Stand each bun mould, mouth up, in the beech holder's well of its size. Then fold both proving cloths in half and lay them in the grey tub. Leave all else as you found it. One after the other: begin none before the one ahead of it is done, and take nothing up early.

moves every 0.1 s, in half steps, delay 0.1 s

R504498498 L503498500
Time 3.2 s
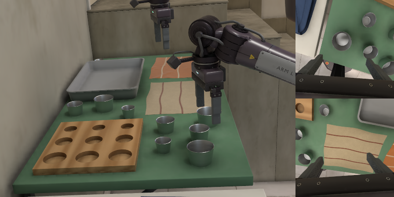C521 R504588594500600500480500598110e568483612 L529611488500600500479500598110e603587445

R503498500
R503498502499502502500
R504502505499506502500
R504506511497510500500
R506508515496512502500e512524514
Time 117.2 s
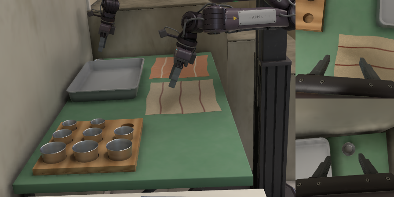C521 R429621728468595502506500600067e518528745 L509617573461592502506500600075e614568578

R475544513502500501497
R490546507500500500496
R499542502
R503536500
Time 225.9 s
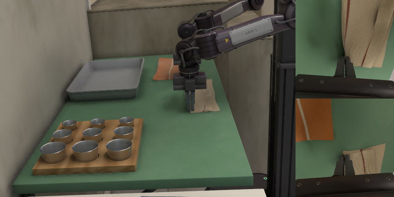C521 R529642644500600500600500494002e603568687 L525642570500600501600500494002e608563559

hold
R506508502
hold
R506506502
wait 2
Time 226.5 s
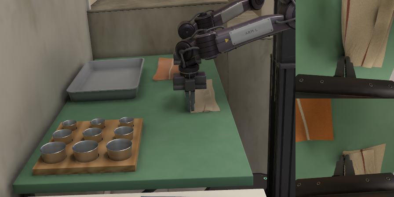C521 R529642644499600500600501494002e604568687 L525642570500600501600500494002e608563559

hold
R506502502 L500500500499498502500
R506496502 L500494500
R504490501501498498500 L502488501
R503484500 L503484500
R503482502 L503482500
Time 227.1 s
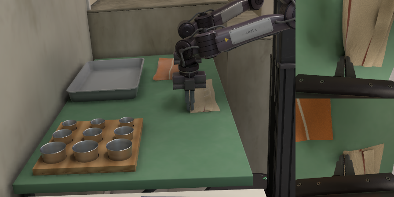C521 R529641644500600501600500495002e603568688 L524641570499600500600501495002e609563559

R502480501 L503480502
R500478500 L502478501
R499478502 L500478500
R502478501 L502476501
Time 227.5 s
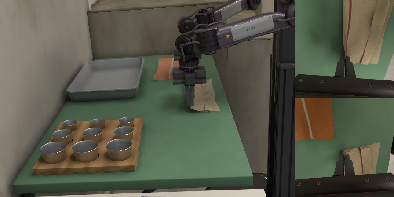C521 R529636644500600501600500495002e601568692 L524636570499600500600501495002e610563564

R502474501500500503500 L502474501499500502500
R500474503 L500474503
R500472500 L500472503500500503500
R500472503499502502500 L499470502
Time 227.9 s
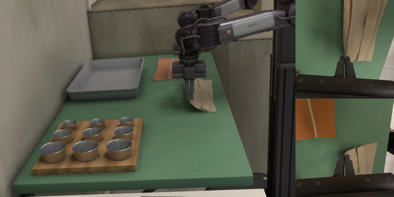C521 R529630645499600501600501495002e598568697 L524630570498600500600502495002e612563568

R500472503500500503500 L499472502500500503500
R498470503500500503500 L498472503
R498470503500500503500 L498470503499500504500
R498470503500500503500 L496470505499500504500
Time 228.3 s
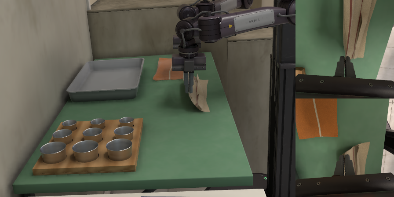C521 R529625645497600501600503495002e596568701 L524625570497600500600503495002e612562572

R495470504499500504500 L496470505500500503500
R494470505499500504500 L495470504502500504500
R495472506501500506500 L494470505501500506500
R494472505501500506500 L492470507499500504500
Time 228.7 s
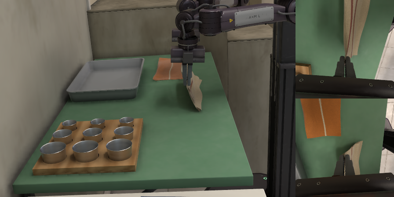C521 R527617646494600501600506495002e591566707 L522617571493600501600507495002e613562578

R492470507 L492470507499500504500e502498501
R490470507499500504500 L491472508501500506500e505498496
R490472507501500506500 L490474507501500506500e505498494
R491474508501500506500 L490474507501500506500e502500491
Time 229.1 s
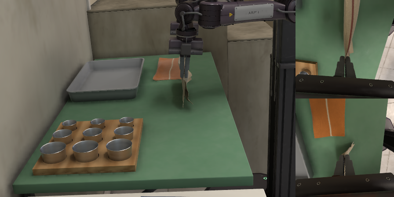C521 R525611648490600501599510495002e588565711 L520611573489599501599511495002e613561578

R488474509501500506500 L488472509501500506500e499502494
R488476509501500506500 L490474510501500506500e494504498
R488476509501500506500 L488476509498500506500e493504500
R488478509501500506500 L488480509499500504500e491504498
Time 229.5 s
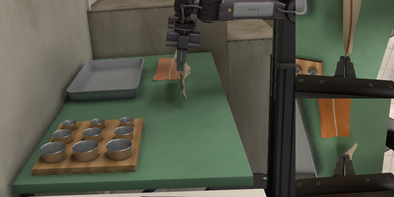C521 R522605650486599501599514495002e585564714 L517605575485599501599515495002e612562577

R488480509 L490480507501500506500
R490482507499500504500 L490482507
R491484508501500506500 L490484507500500503500
R491486508 L491486508502500504500
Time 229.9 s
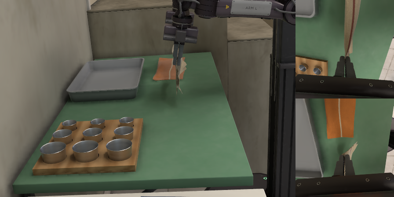C521 R519601652482598501598518495002e584563716 L514601577482598501598518495002e611563576

R492488507500500503500 L492488507
R496492502 L498492503500500503500
hold
hold
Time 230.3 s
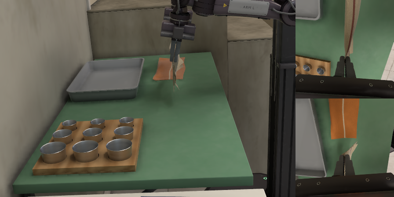C521 R517599653481598502598519495002e583563716 L512599578480598501598520495002e610563577

hold
hold
hold
hold
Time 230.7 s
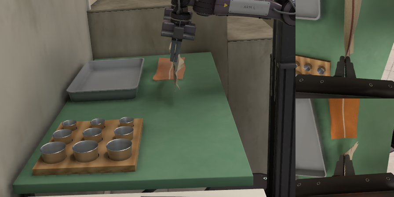C521 R517599653481598502598519495002e583563716 L512599578480598501598520495002e610563577

R503498500
hold
hold
hold
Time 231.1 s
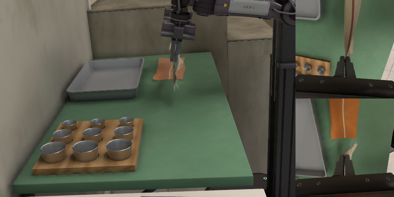C521 R518599653481598502598519495002e583563716 L512599578480598501598520495002e610563577

hold
R498498503 L498498503
R494498508 L494498508498500499500
R490498513 L490498513
R485498516500500497500 L486498515
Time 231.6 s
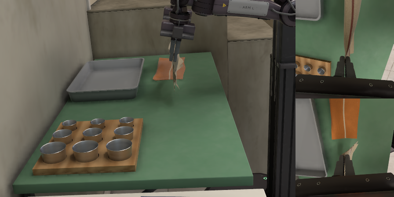C521 R516599654481598502598519495002e584563715 L511599580480598501598520495002e608564575

R481496521 L483496519500500497500
R479494524 L477494523
R474496528500500497500 L475496529500500497500
R471496531 L473496532501500496500
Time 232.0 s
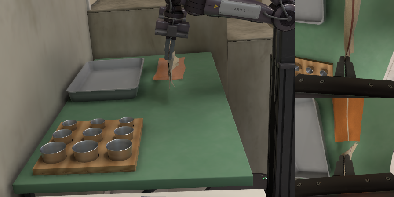C521 R511598659483598501598517495002e585565711 L506598584482598500598518495002e600567574

R471494531500502497500 L471494531
R471494531 L471494531500500497500
R473494529501500498500 L475496529500500497500
R477494527501500498500 L477496527
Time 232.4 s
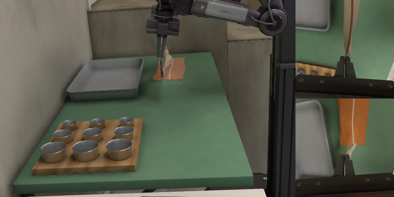C521 R504597666485599501599515494002e584567707 L500597592485599500599515495002e590570575

R479494524 L479494524501500498500
R481496521500500497500 L481494521500500497500
R483496519 L484496518
R485496516 L486498515501502498500
